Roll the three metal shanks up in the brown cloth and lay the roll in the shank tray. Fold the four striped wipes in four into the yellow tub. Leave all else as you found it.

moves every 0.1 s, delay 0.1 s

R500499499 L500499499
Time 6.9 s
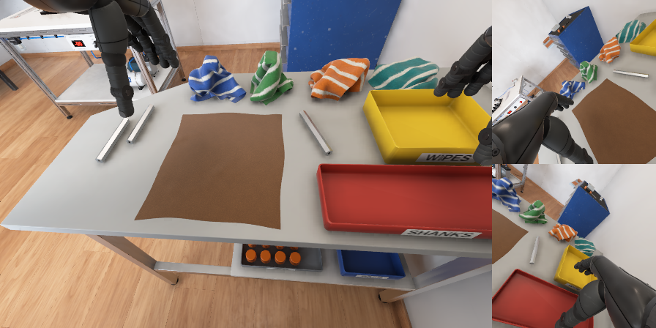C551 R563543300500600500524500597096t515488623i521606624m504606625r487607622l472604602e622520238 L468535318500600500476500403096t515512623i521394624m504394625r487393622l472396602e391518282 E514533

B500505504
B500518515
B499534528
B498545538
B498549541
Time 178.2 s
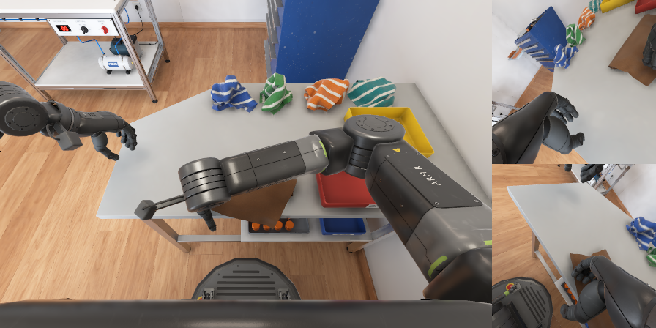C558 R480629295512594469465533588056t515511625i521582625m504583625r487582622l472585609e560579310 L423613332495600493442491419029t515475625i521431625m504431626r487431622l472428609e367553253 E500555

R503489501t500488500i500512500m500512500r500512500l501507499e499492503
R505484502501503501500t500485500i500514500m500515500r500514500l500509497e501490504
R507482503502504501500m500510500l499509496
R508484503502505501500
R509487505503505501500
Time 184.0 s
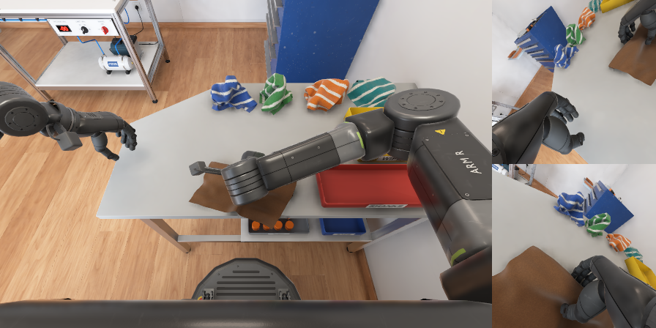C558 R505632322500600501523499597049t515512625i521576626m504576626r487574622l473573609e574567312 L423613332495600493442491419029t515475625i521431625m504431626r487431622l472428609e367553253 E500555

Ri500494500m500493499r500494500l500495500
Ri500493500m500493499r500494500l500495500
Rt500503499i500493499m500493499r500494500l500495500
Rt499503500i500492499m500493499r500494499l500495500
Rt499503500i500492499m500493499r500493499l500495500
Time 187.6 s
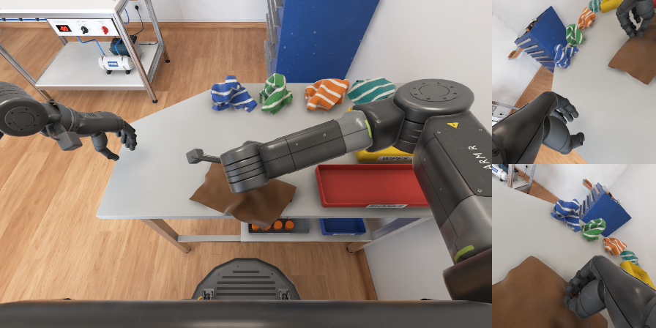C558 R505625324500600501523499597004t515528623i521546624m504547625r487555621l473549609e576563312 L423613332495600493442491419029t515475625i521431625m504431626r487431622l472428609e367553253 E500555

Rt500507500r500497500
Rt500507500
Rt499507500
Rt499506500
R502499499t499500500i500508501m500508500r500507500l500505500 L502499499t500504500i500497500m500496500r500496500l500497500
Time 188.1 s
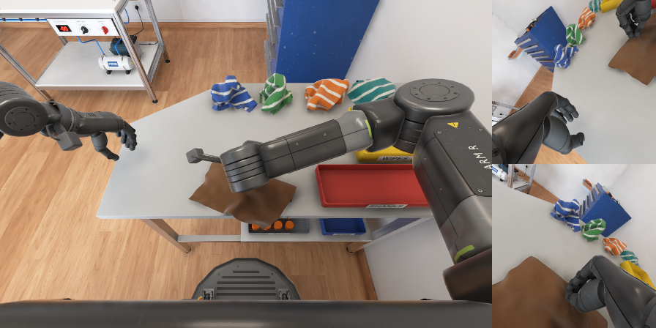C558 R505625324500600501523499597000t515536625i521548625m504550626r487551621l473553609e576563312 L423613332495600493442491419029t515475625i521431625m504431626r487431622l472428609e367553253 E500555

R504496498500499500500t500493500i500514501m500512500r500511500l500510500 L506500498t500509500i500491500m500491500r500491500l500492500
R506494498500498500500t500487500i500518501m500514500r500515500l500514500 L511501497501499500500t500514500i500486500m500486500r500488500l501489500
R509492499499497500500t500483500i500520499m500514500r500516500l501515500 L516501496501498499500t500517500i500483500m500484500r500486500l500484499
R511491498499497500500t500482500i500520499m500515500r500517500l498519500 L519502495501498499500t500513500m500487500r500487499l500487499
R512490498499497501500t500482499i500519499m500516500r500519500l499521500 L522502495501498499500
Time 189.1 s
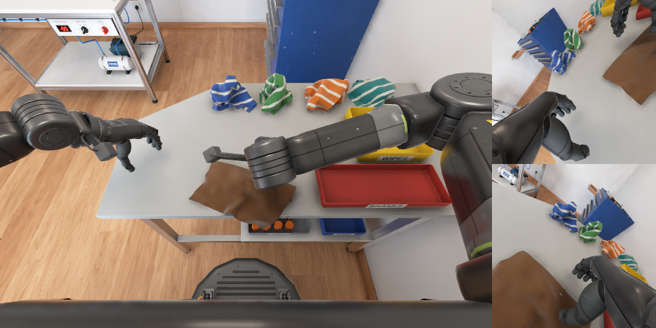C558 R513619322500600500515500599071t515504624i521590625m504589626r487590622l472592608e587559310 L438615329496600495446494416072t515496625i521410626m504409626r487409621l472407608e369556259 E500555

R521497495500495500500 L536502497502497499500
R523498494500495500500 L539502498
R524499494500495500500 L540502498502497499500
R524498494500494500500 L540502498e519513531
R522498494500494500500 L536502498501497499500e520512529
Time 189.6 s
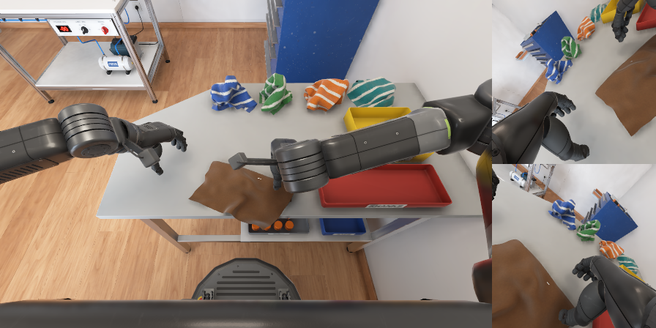C558 R522619320500600500507500600072t514503624i521590625m504590626r487590622l472593608e600556304 L454617329498600497450497414072t515496625i521410626m504409626r487409621l472407608e375563271 E500555

R520498494500495500500 L533502498501498500500e519512526
R516499494500496500500 L527502497501498500500e517511521
R512499495500497500500 L519501498
R508500497 L511501499
R505499498500499500500 L506500499
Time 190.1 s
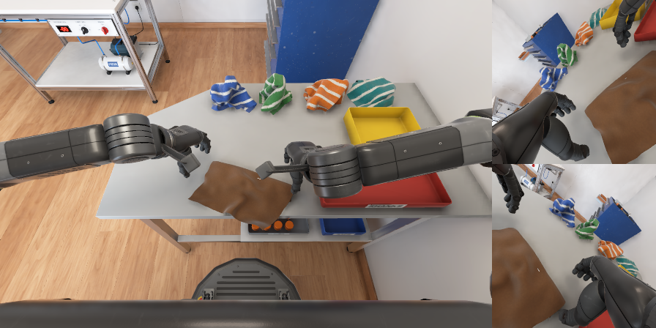C558 R532618317500600500498500600072t514503624i521590625m504590626r487590622l472593608e610554296 L471618328499600499454499411072t515496625i521410626m504409626r487409621l472407608e383568283 E500555

R503500498 L503501499
R503500498500499500500 L503500499
R502501499500499500500 L502500499
hold
R501500499
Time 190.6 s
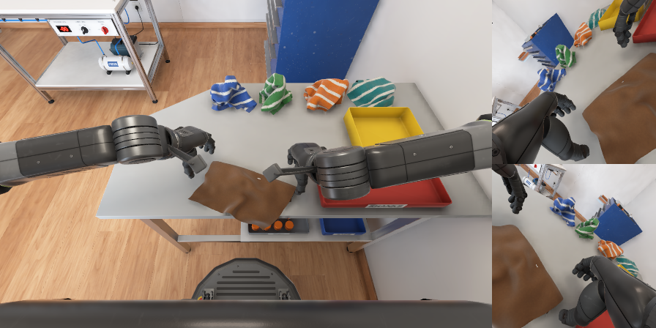C558 R534618317500600500496500600072t514503624i521590625m504590626r487590622l472593608e613554294 L473619328499600499454499411072t515496625i521410626m504409626r487409621l472407608e385569285 E500555

L500499499
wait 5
R499499500
hold
hold
R500499499
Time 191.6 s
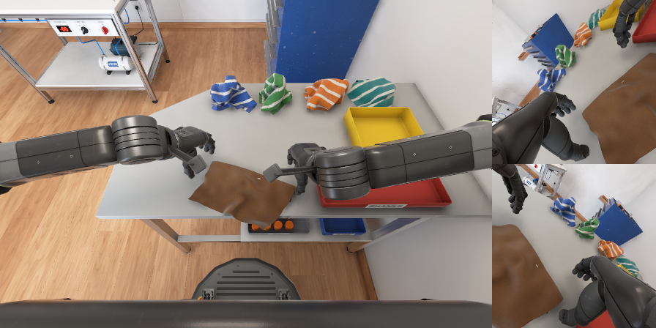C558 R534619317500600500496500600072t514503624i521590625m504590626r487590622l472593608e613554294 L473619327499600499454499411072t515496625i521410626m504409626r487409621l472407608e385569285 E500555

hold
Rt501504501i500497501m500499500r500498500l500499501 Lt500503500i500497500m500498500r500497500l500498499
R498501498500501500500r500496500l500496501 L502501499m500497500
R496503496500503500500t501508501i500496501 L504503499501502500500
R493506495501506500500t500502500i500498500m500496500 L507506499501503499500
R491507494501507500500t500502500i501500500m500499500e482508513 L509508499501504499500
R490509493501507500500t499498500i500502500m500499500 L510509499500505500500
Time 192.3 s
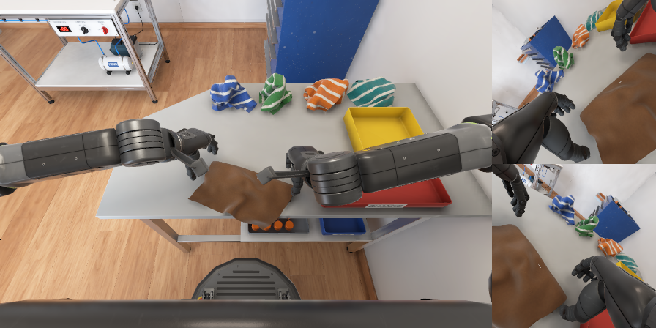C558 R532620316500600500500500600063t516509625i521586626m504589626r487587622l472589609e610556297 L474620327500600500452500412077t515499625i521407626m504407626r487407621l473408608e386570285 E500555

R490509492501507500500t500501500i500500499m500499500 L511509499500505500500
R492510493500507500500t500506500i500497500m500498500 L510510499500504499500
R493509495500505500500t500512499i500494500m500496499 L508510499501503499500
R496508497500503500500t500498500i501500500m500499500 L504508500
R498508497i500502500 L502507499
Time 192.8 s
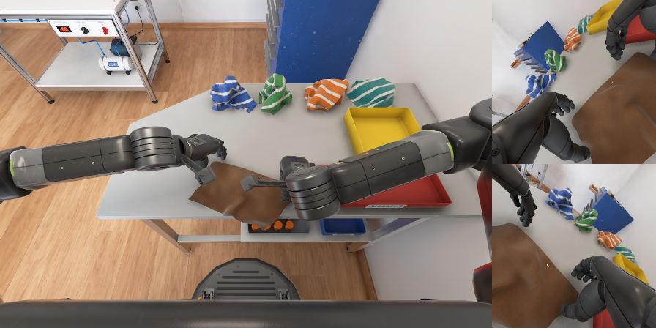C558 R528626313500600501512499599053t515516624i521583626m504585625r487587622l472589609e601562302 L480626327501600501445501416077t515499625i521407626m504407626r487407621l473408608e389574287 E500555

R500508498t500492500 L501507499
R500508499 L501508499
R501508500 L500508499
R501508499 L500508499
R501507499 L500508499
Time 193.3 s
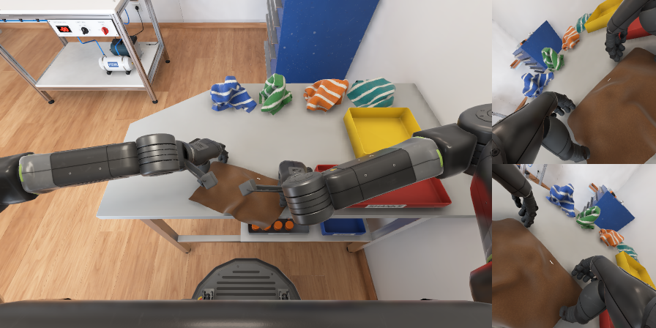C558 R527630312500600501512499599063t515508624i521586626m504586626r487587622l472589609e600565302 L480631327501600501445501416077t515499625i521407626m504407626r487407621l473408608e389576286 E500555

R500506499e497502501 L500507499
R500505500e497501501 L500505500
R500504500e498501501 L500503500
hold
L500501499
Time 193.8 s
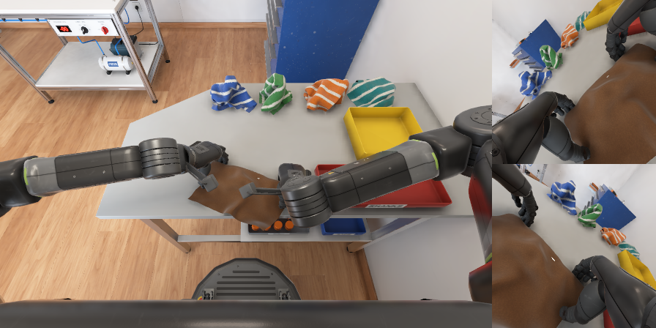C558 R527633312500600501512499599063t515508624i521586626m504586626r487587622l472589609e600566302 L480633327501600501445501416078t515500625i521407626m504407626r487407621l473408608e390578286 E500555

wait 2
Rt500503500i500498500m500497500r500497500l500497500 Lt500498500i500502500m500502500r500504500l500504501
Rt500505500i500496500m500495500r500495500l500494500 Lt500496500i500504500m500505500r500506500l500506501
Rt500505500m500495500r500495500 Lr500506500l500504500
Rt500505500i500496500m500495500r500495500l500495500 Lt500495500i500504500m500505500r500506500l499500499
Rt500505500i500495500m500495500r500495500l500495500 Lt500495500i500504500m500505500r500506500l499497498
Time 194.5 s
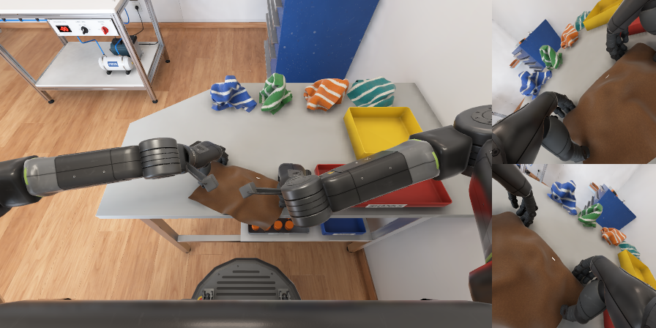C558 R527633312500600501512499599056t515511624i521582626m504581626r487582622l472583609e600566302 L480633327501600501445501416073t515498624i521411626m504410626r487413621l474417611e390578286 E500555

Ri500495500m500494500r500495500l500495500 Lt500495500i500504500m500505500r500505500l499497498
Rt500504500i500495500m500494500r500495500l500495500 Lt500495500i500504500m500505500r500505500l499492498
Rt500505500i500494500m500494500r500495500l500495500 Lt500494500i500504500m500505500r500505500
Ri500494500m500494500r500495500l500495500 Li500504500m500505500r500505500
Rt500505500i500494500m500494500r500495500l500495500 Lt501494500i500504500m500505500r500505500
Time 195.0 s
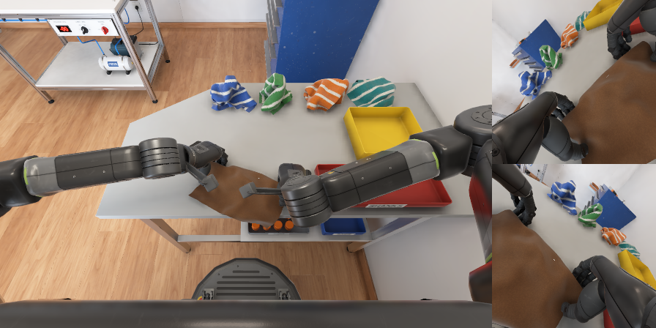C558 R527633312500600501512499599043t515515624i521574626m504572626r487574622l472574609e600566302 L480633327501600501445501416061t514493624i521416626m504417626r487421621l473411609e390578286 E500555

Rt500505500i500494500m500494500r500495500l500495500 Lt501494500i500505500m500505500r500505500
Rt500505500i500493500m500494500r500495500l500495500 Lt501494500i500505500m500505500r500505500
Rt500505500i500493500m500494500r500495500l500495500 Lt500494500i500505500m500505500r500504500
Rt500506500i500493500m500494500r500495500l501495500 Li500505500m500505500r500504500
Rt500506500i500493500m500494500r500495500l501495500 Lt500495500i500505500m500505500r500504500
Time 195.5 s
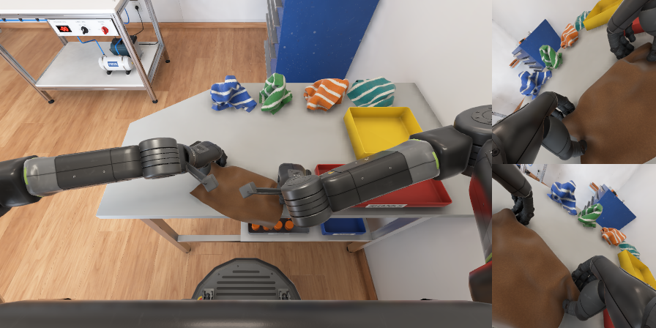C558 R527633312500600501512499599028t515520624i521565626m504562626r487566622l472567609e600566302 L480633327501600501445501416048t515488624i521423626m504425626r487428621l472410609e390578286 E500555

Rt500506500i500493500m500494500r500495500l500495500 Lt501495500i500506500m500505500r500504500
Rt500506500i500492499m500494499r500495500l500495500 Lt501495500i500506500m500505500r500504500
Rt500507500i500492499m500494499r500495500l500495500 Lt501495501i500506500m500505500r500504500
Rt500507500i500492499m500494500r500495500l500495500 Li500506500m500505500r500504500
Rt500507499i500494499m500495500r500495500l500495500 Lt500495500i500506500m500506500r500504500
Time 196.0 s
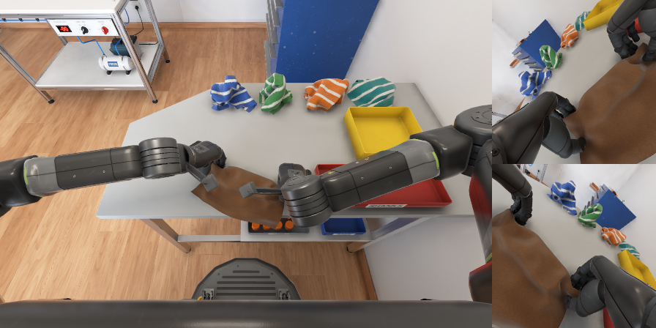C558 R527633312500600501512499599012t515528625i521555626m504553625r487558622l472559609e600566302 L480633327501600501445501416036t515483625i521431626m504433626r487435621l472410609e390578286 E500555

Rt500508500i500493499m500495500r500495500l500495500 Lt500494500i500507500m500506500r500504500
Rt500508499m500495499r500495500l500495500 Lt500493500i500507500m500506500r500504500
Rt501508498m500498499r500493500l500494500 Lt501493500i500507500m500506500r500504500
Rt502521493i499489496m500494497 Lt501493499i500507499m500506499r500504500
Rt504531488i498484493m501491496 Lt501492499i500507499m500506499r500504500
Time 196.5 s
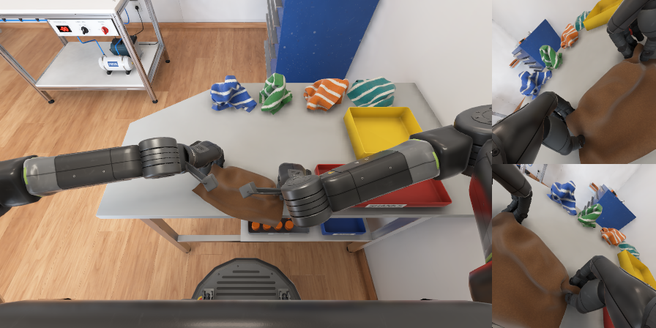C558 R527633313500600501512499599002t514532625i522550626m504549626r487549622l472550609e600566302 L480633327501600501445501416022t514478625i521441626m504442626r488441621l472410609e390578286 E500555

Rt504533486i497482492m501490495 Li500507500m500505500r500504500
Rt505534485i497482491 Lt500495500i500506500m500504500r500504500
Rm502489494 Lt500495500i500507498m500504500r500505500
Rt505534485i497482491 Lt500495500i500507498m500505500r500505500
Lt500494500m500505500r500505500
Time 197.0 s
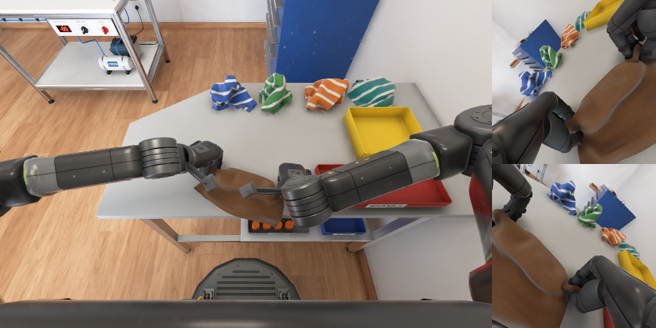C558 R527633313500600501512499599000t514534625i522549625m502549626r487547622l472549609e600566302 L480633327501600501445501416007t515472625i521450625m504450625r488447622l472410609e390578286 E500555

Lt500494500i500503499r500505500
Rt505534485i497481491 Lt500493500
Lt500491499
Lt502485495i499507497m500503498
Lt503473490i498513494m500506496l500501500
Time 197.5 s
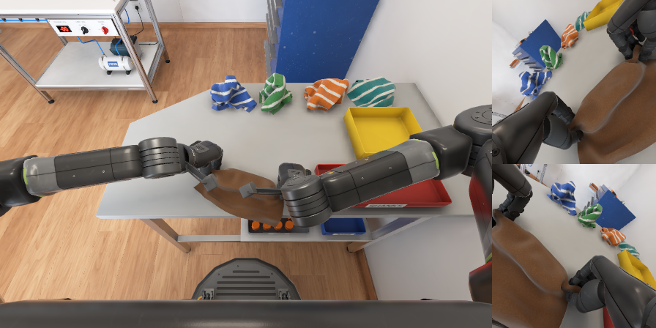C558 R527633313500600501512499599000t514534625i522550625m502549626r487547622l472549609e600566302 L480633327501600501445501416002t514470626i521452625m504453626r488453622l472410609e390578286 E500555

Lt504465485i498517492m501509495
Li497516492m501508496l500501500
Ll500502501
Ll500503501
Ll500502500
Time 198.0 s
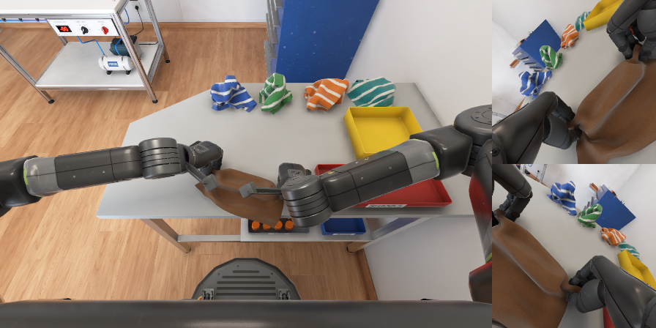C558 R527633313500600501512499599000t514534625i522550625m502549626r487547622l472549609e600566302 L480633327501600501445501416000t514466624i522452625m503455625r488453622l472412609e390578286 E500555

Ll501500500
Ll500499500
hold
Ll500499500
R500501499 L500500500
R500499500 L500499500
R500498500 L501497500
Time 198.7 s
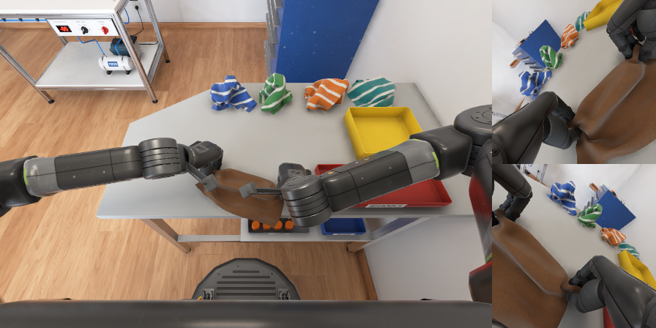C558 R527633313500600501512499599000t514534625i522550625m502549626r487547622l472549609e600566302 L480633327501600501445501416000t514465624i522452625m503455625r488453621l472412610e390578286 E500555

R500496500 L501495500
R499494500 L501494501
R499493501 L501493501
R500493502 L501493501
R501492503 L501492501
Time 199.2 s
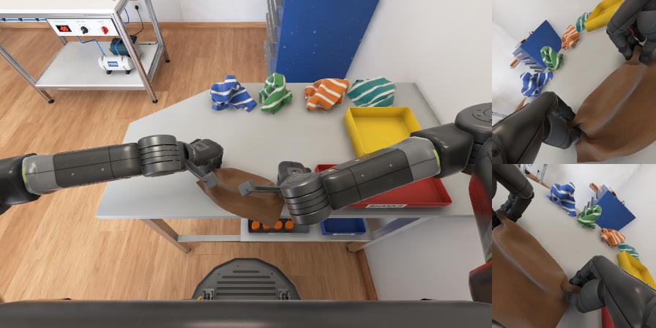C558 R527631313500600501512499599000t514534625i522549625m502549626r487547622l472549609e599565302 L480631328501600501445501416000t514465624i522452625m503455625r488453621l472412610e390577286 E500555

R501491505500499500500 L500491502500499500500
R501490506500498500500 L500490502
R501490507500498500500 L500491503500498500500
R500491506501497500500 L500491503
R501492506 L500492503e501493504
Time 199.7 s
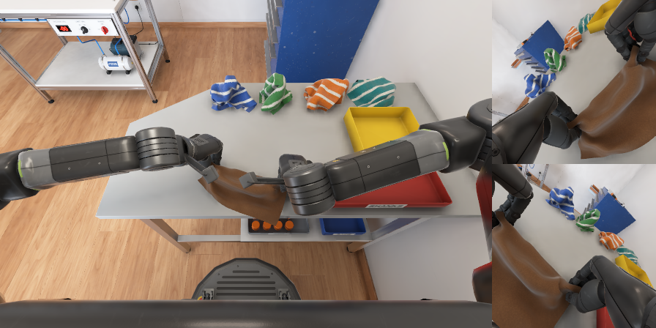C558 R527627316500600501510499599000t514534625i522549625m502549626r487547622l472549609e601562302 L480627329501600501447501415000t514465624i522451625m503455625r488453621l472412610e390575287 E500555

R501494504500498500500 L500493502500499500500
R501496502
hold
hold
hold
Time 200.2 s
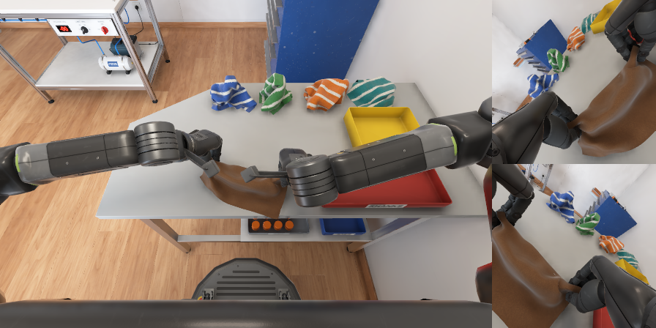C558 R527625318500600501508499600000t514534625i522549625m502549626r487547622l472549609e602560301 L480625330501600501448501415000t514464624i522451625m503455625r488453621l472412610e390574288 E500555

hold
R500498500 L501498499
R500496501500499500500 L501496500500499500500
R501493503501497500500 L500493501501498500500
R502491506501495500500 L500491502501496500500
R502489508501494500500e506486497 L500489503501495500500
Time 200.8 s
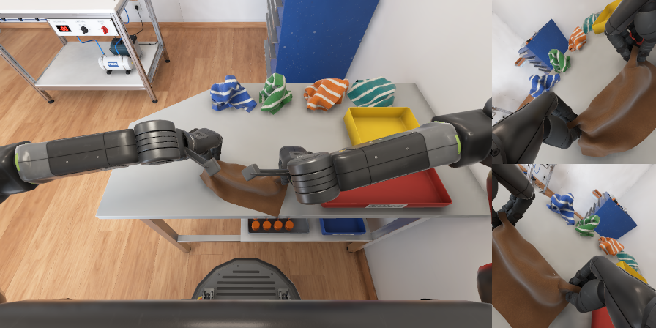C558 R528624319500600502506498600000t514534625i522549625m502549626r487547622l472549609e603559301 L480624330501600501449502414000t514464624i522451625m503455625r488453621l472412610e391573289 E500555

R502488510501494500500e507484497 L501487504501495500500
R502487511501493500500e508487495 L501486504501495500500
R502486512501493500500 L501486505502495500500
R502486512502493500500 L501486505502495500500
R502486512502493500500 L501487505502496500500
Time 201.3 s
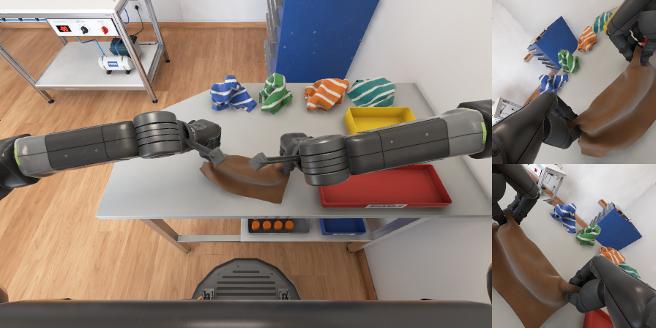C558 R529617325500600503494497600000t514534625i522549625m502549626r487547622l472549609e607553299 L480618333501600504458504409000t514464624i522451625m503455625r488453621l472412610e392572291 E500555

R502488512502494499500 L501488505502496500500
R502487514503494499500 L501487507502496500500
R502487515503494500500 L501487508502496500500
R503487517503493500500 L501486509503496500500
R503487517503494500500 L502487509503497500500
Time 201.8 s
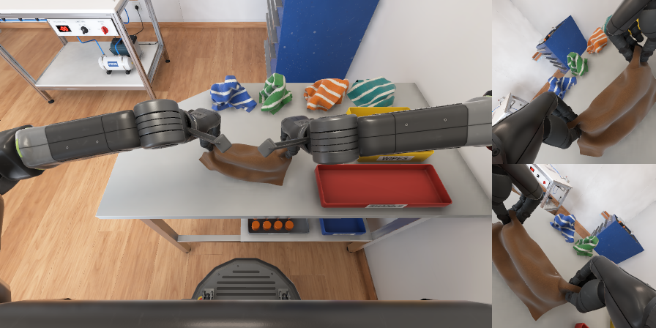C558 R530611332501600508482492598000t514534625i522549625m502549626r487547622l472549609e611548296 L481612337500600507464507407000t514464624i522451625m503455625r488453621l472412610e394571293 E500555

R503487517503494500500e505490495 L502487509503497500500
R502487517503495500500 L502488509503497500500
R502489515503495500500 L502489508503497500500
R502491512503496500500 L502491507503498500500
R501494508 L501494505
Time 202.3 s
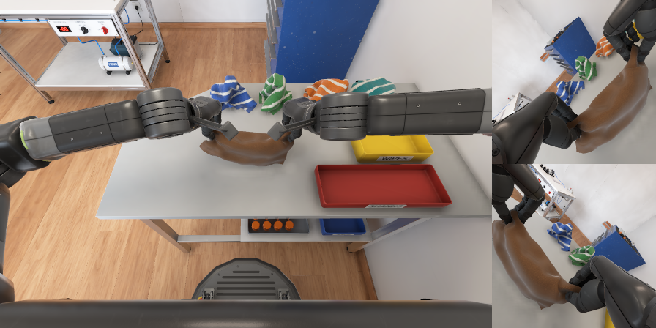C558 R531606341500599513473488595000t515534625i522549625m502549626r487547622l472549609e613545294 L482606342500599512469512406000t514464624i522451625m503455625r488453621l472412610e397569296 E500555

R500495505 L500495503501499500500
hold
R500497501 L499497501
hold
R500498500 L500498500
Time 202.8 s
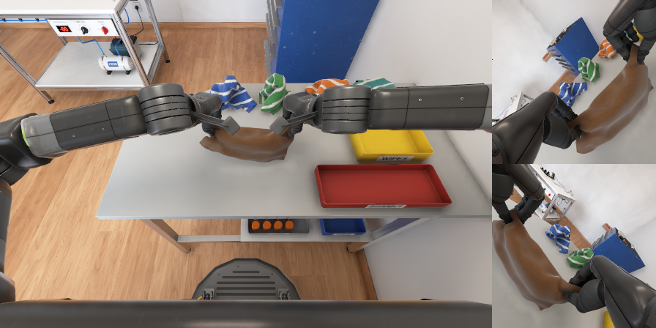C558 R531605344500599514472487595000t515534625i522549625m502549626r487547622l472549609e613544294 L482605344500599514470513405000t514464624i522451625m503455625r488453621l472412610e398569297 E500555

hold
hold
hold
hold
hold
R500501499502499500500 L500501499502500500500
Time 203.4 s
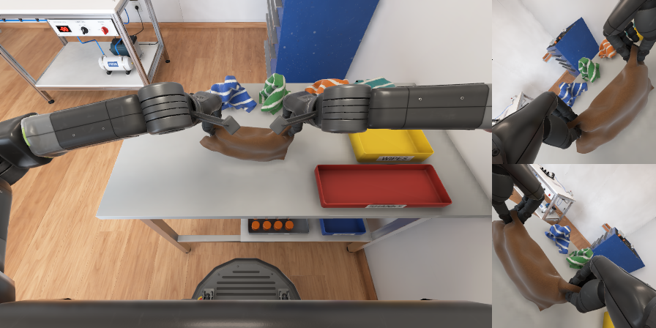C558 R531605344500599514472487595000t515534625i522549625m502549626r487547622l472549609e613544294 L482605344500599514470513405000t514464624i522451625m503455625r488453621l472412610e398569297 E500555

R500504499505499500500 L500504499504500500500
R501508499506500500500 L500508499506500500500
R500510499507500500500 L500510499507500500500
R500511499505500500500 L499511499506500500500
R499511498503500500500 L499511498e498505497
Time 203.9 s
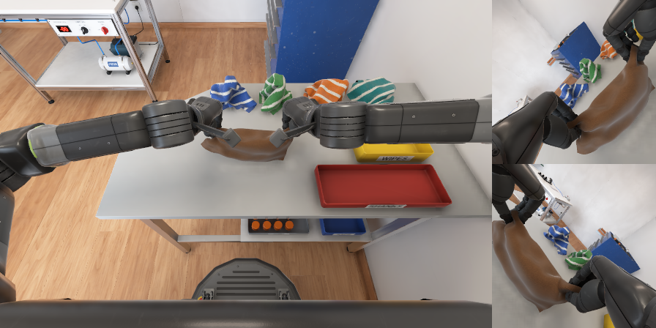C558 R531608344500597522471479593000t515534625i522549625m502549626r487547622l472549609e614548294 L482609345500598522470521407000t513464624i522451625m503455625r488453621l472412610e397572296 E500555

R500511496e499506501 L500510496
R500511493501500500500e500506500 L500510494
R500510491e501506499 L500511490
R500510489e500507499 L499510489
R500509489 L499509488
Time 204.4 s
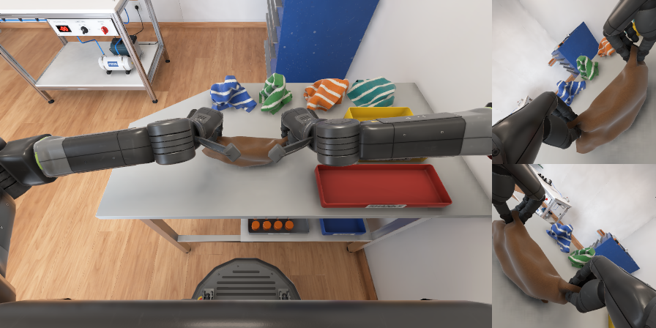C558 R531614342500597524471477593000t515534625i522549625m502549626r487547622l472549609e614552293 L482614343500597524470522407000t513464624i522451625m503455625r488453621l472412610e397574294 E500555

R500508489 L500509489
R500508488499500500500 L500509488
R500508488 L500507489499500500500
R500507488498500500500 L500506488
R500506488 L500506488498500500500
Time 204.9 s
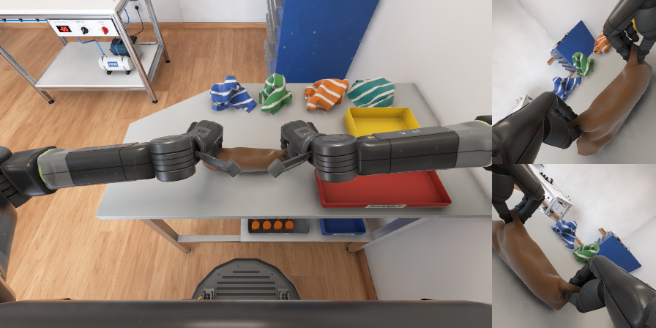C558 R531619337500597523472478593000t515534625i522549625m502549626r487547622l472549609e614555293 L482619337500597523470522407000t513464624i522451625m503455625r488453621l472412610e396578292 E500555

R500505488498500500500 L500506488498500500500
R500505489498500500500 L500505489498500500500
R500503491498500500500 L500503491498500500500
R500502493498500500500 L500502493498500500500
R500500496
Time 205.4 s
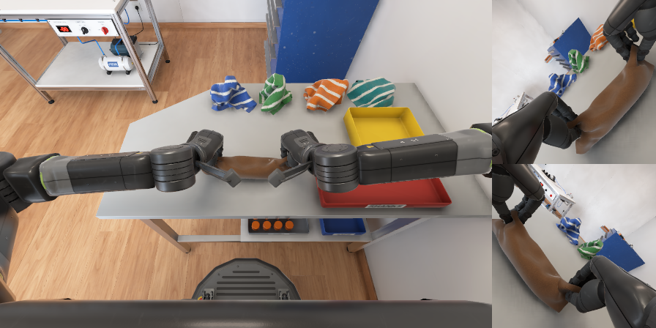C558 R531622331500598520472481594000t515534625i522549625m502549626r487547622l472549609e614558292 L482623332499598520470518406000t513464624i522451625m503455625r488453621l472412610e396580290 E500555

hold
hold
R500499499
hold
R500499498 L499499498
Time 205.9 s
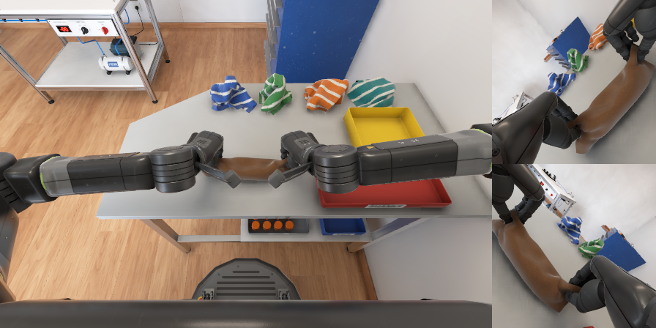C558 R531623331500598519472482594000t515534625i522549625m502549626r487547622l472549609e614558292 L482623331499598519470518406000t513464624i522451625m503455625r488453621l472412610e396580290 E500555

R500499497 L499499497
R500500495499500500500 L500500495499500500500
R500501493e499498501 L500501493
R500502491498500500500 L500502491498500500500
R499502490498500500500 L499503490497500500500
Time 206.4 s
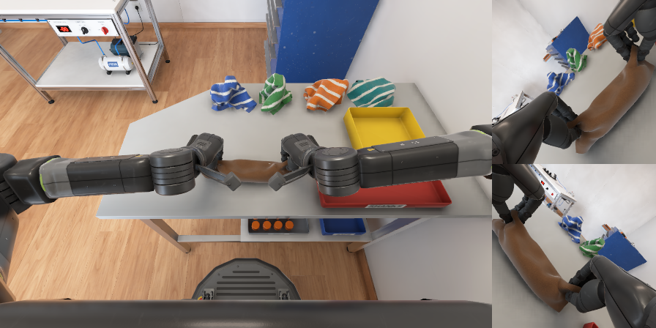C558 R531623329500598518472483594000t515534625i522549625m502549626r487547622l472549609e614558292 L482623329499598518470517406000t513464624i522451625m503455625r488453621l472412610e396581290 E500555

R499503489497500500500 L499503489497500500500
R500503489497500500500 L500503489497500500500
R500503489497500500500 L500503489497500500500e499499500
R500503489496500500500 L500503490497500500500
R500504489496499500500 L500503490496500500500
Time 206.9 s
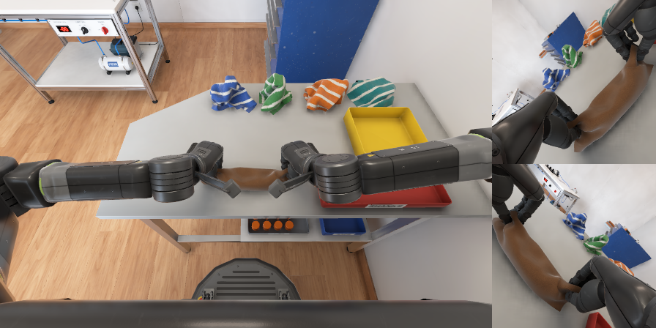C558 R531625324500599513472488595000t515534625i522549625m502549626r487547622l472549609e614558292 L482626324499599512470512405000t513464624i522451625m503454625r488453621l472412610e395581289 E500555

R500504489495499500500 L500504488495500500500
R500504489495500500500 L500504489495500500500
R500504491495500500500 L500505491494500500500
R500505494495500500500 L500505494494500499500
R500507497494500500500 L500506496494500499500
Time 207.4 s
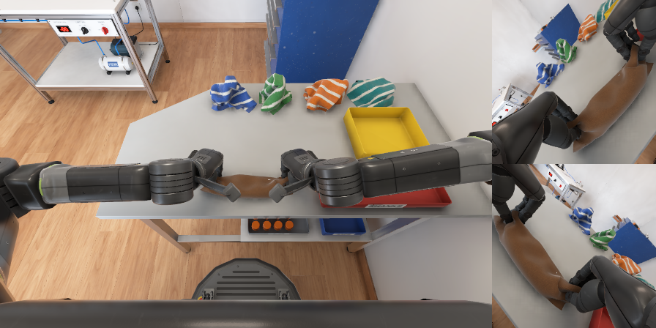C558 R531628319500600504471496596000t515534625i522549625m502549626r487547622l472549609e615559292 L482628319499600504470503405000t513464624i522451625m503454625r488453621l472412610e395582289 E500555

R499507498494500500500 L499507498494500500500
R499506499494500500500 L500507499495500500500
R500505499496500500500 L500505499496500500500
R500503499498500500500 L500503499
hold
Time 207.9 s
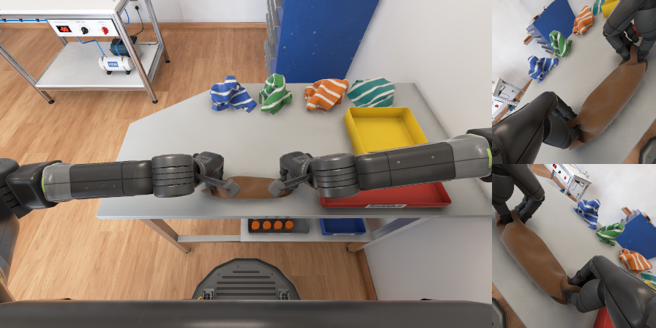C558 R531632318500600495471505596000t515534625i522549625m502549626r487547622l472549609e614559292 L482632318500600495470495405000t513463624i522451625m502454625r488453621l472412610e395582289 E500555

hold
hold
R500496500e500496501 L500496500
R501493500501499500500e502493500 L500492500501501500500
R501489500502498500500 L501488500502502500500
R502486500502498500500 L502486500502502500500
